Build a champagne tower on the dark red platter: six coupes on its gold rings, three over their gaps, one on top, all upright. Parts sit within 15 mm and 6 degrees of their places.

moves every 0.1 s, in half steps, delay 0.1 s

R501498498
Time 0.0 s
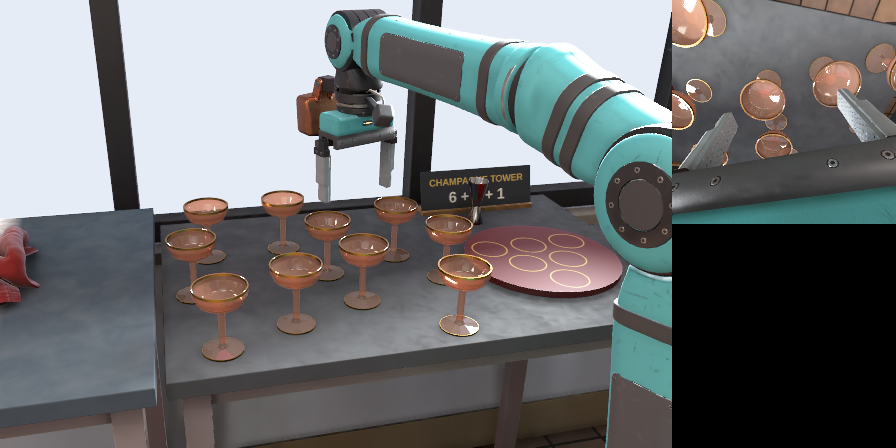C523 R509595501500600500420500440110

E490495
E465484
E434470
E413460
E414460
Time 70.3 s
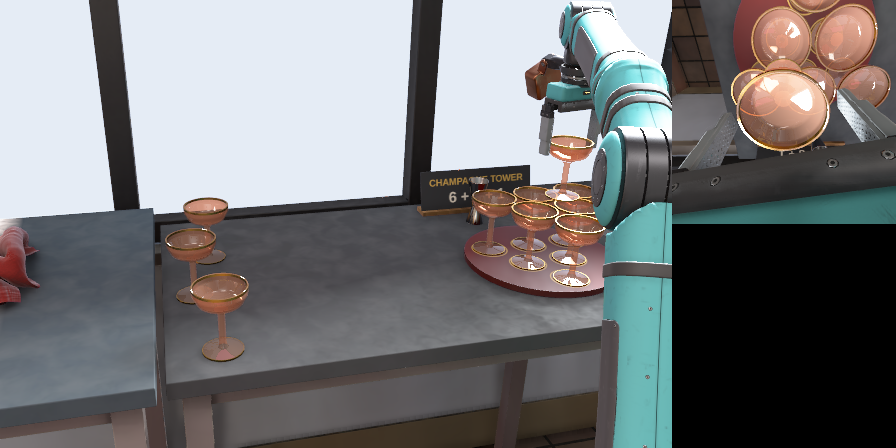C523 R614596568500600500410500455110

R482432496
R453430495
R423438493
R391456490
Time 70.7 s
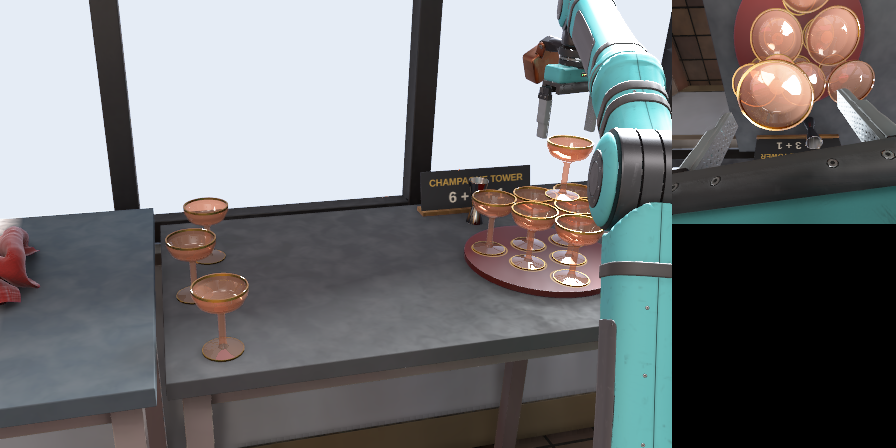C523 R608586568500600500410500455110

R369472489
R356486489
R352496489
R350504488
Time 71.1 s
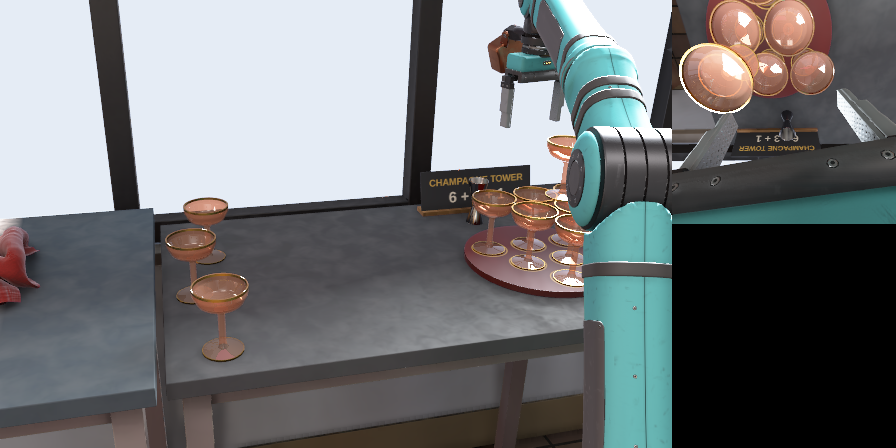C523 R591583567500600500410500455110

R350510488
R348514487
R347516489
R349520489
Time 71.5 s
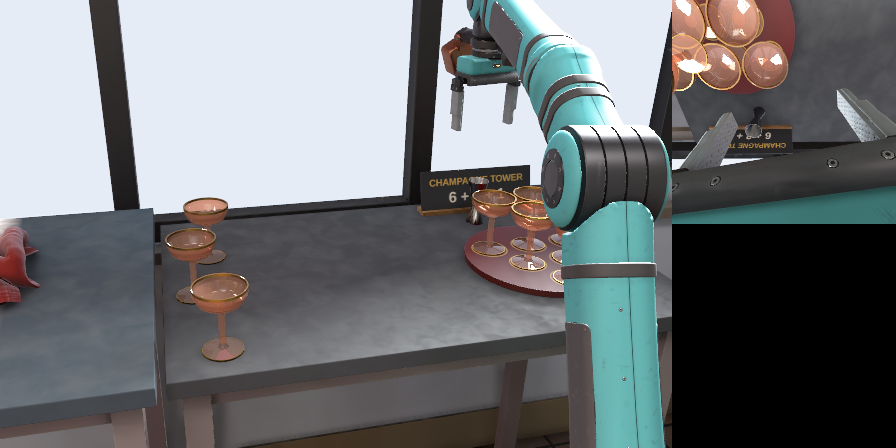C523 R567585566500600500410500455110

R350522488
R350524488
R350524488
R350526488
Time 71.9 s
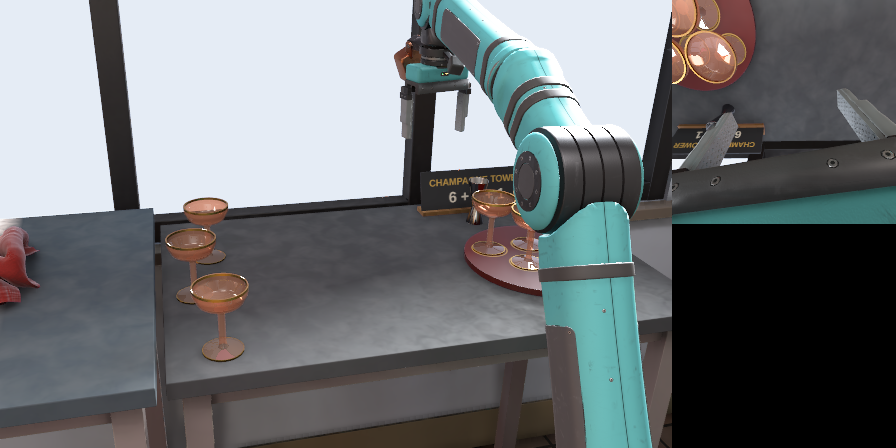C523 R544588564500600500410500455110

R352526489
R352528489
R352526489
R350528488
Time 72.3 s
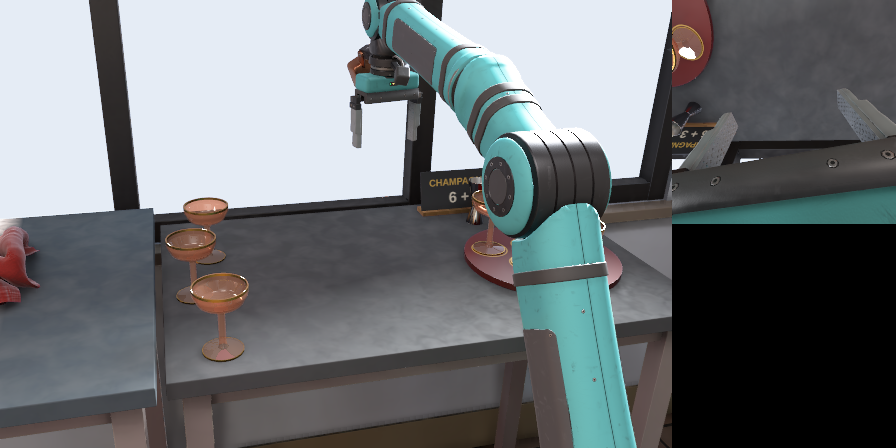C523 R518594563500600500410500455110

R350530488
R351532486
R352532487
R352534489
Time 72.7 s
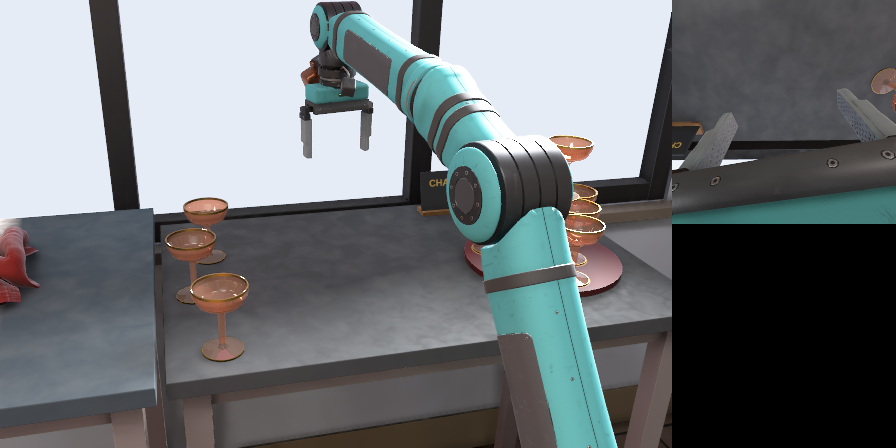C523 R498598562500600500410500455110

R353534489
R353536490
R354536488
R354540488
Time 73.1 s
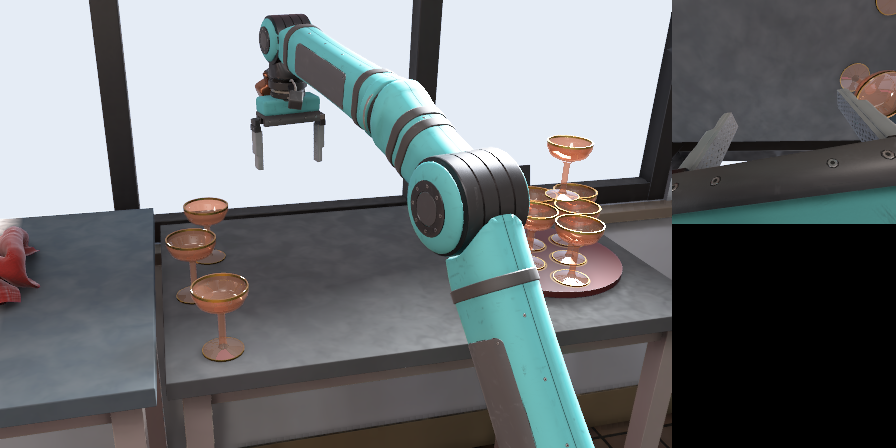C523 R476604561500600500410500455110

R354542488
R359546488
R365550489
R382552490
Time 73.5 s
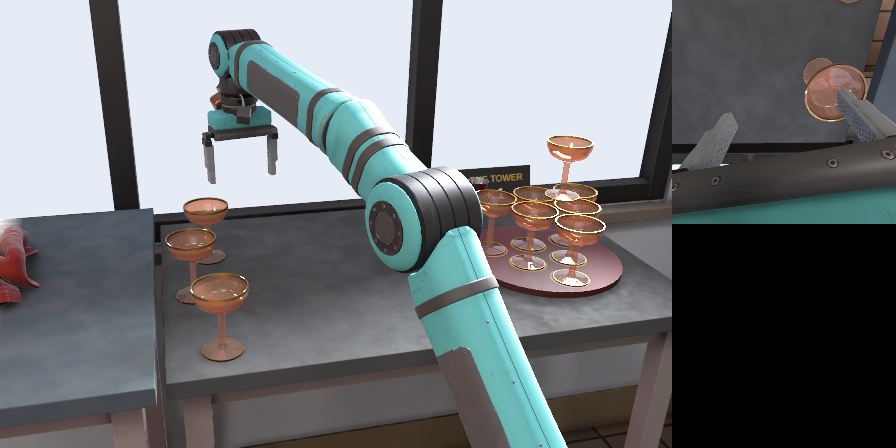C523 R451612559500600500410500455110

R405550493
R434544494
R462534495
R482520496
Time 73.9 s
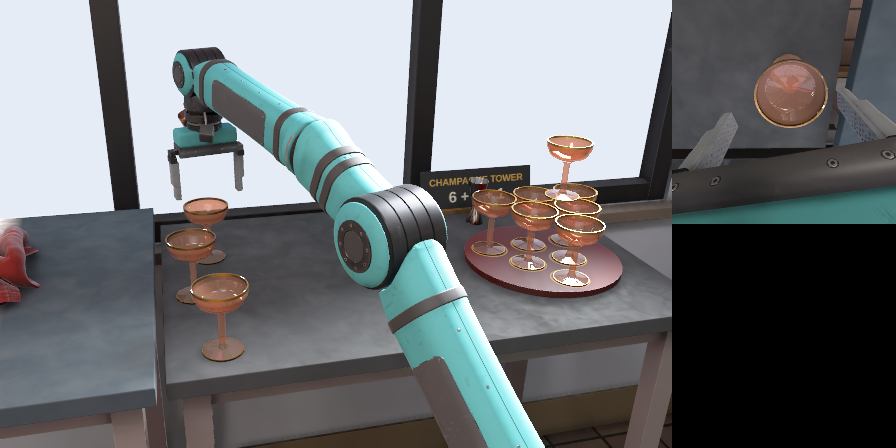C523 R438619558500600500410500455110

hold
hold
R501500498
hold
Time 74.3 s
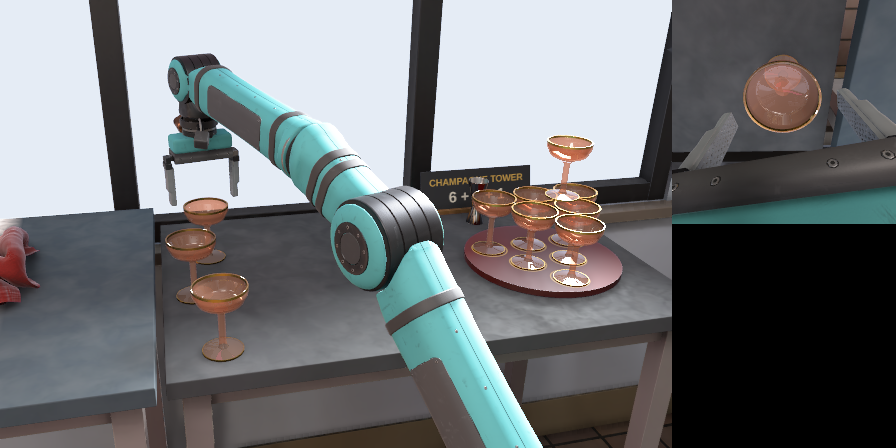C523 R437621558500600500410500455110

R501498498
hold
hold
R503498499
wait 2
R503508499
R503522499
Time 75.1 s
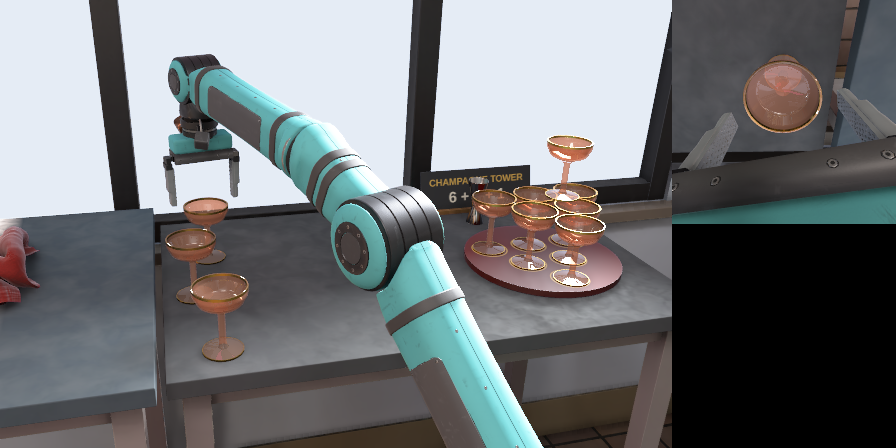C523 R437621558500600500410500455110

R503532499
R504536497
R501528498
R502518496
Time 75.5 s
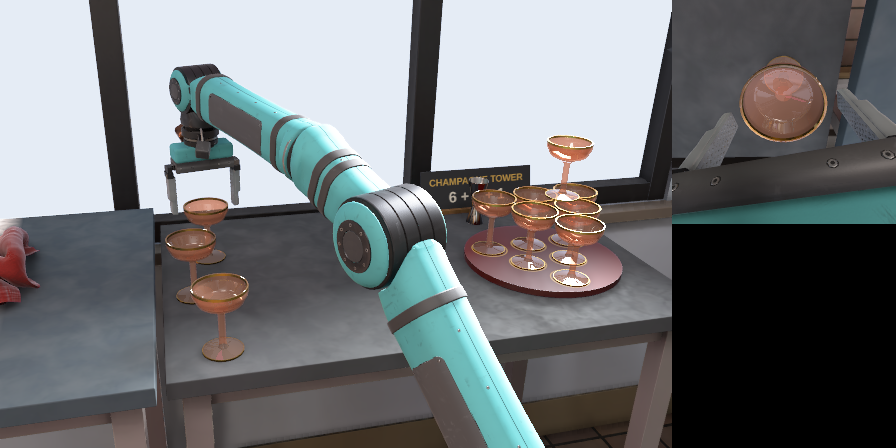C523 R437626558500600500410500455110

R501510498
R501504498500500500470
R501502498
hold
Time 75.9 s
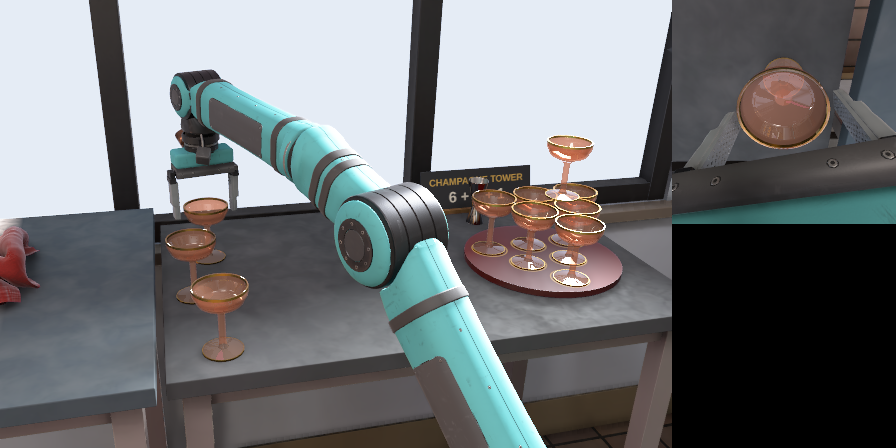C523 R437628558500600500410500455091

R501500498
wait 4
R503488499
R508474497
R531456495
R559444494
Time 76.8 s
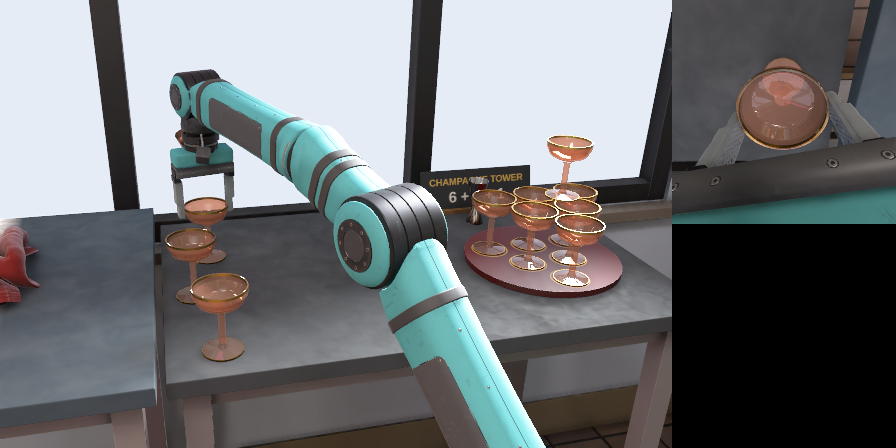C523 R438627558500600500410500455085

R596438492
R621440491500502500500
R640444489500504500500
R648446489
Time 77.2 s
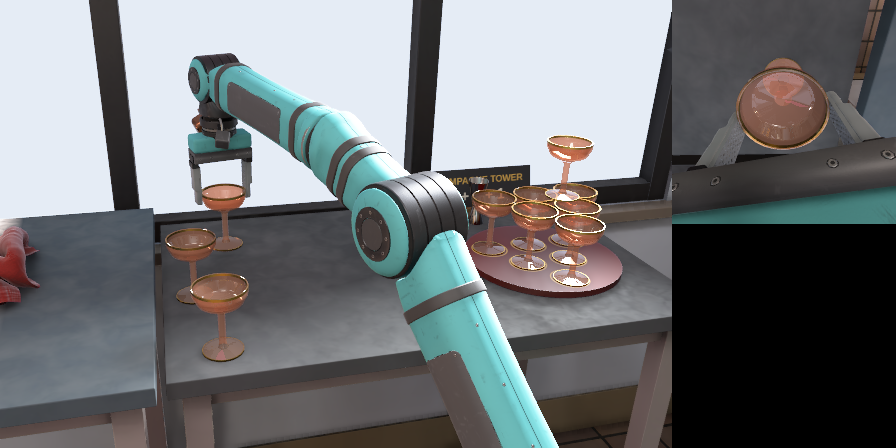C523 R452618557500600500410500456085

R653450488500504500500
R653452487500504500500
R653456486501504498500
R654456488501506498500
